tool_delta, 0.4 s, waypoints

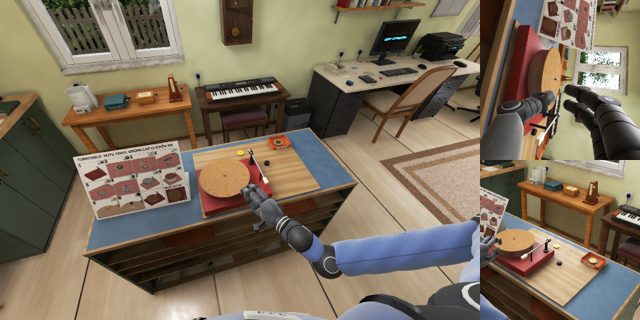R 26 655 442, -60 22 77, -14 -98 17, 14, tips 0 -19 177, 15 17 178, -15 17 178. Base. Head -7 46. Camera 1685, 0 72 69, 100 0 0

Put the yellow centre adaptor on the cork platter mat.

R499501498502502500501t500499500i500500500m500500501 B500500500
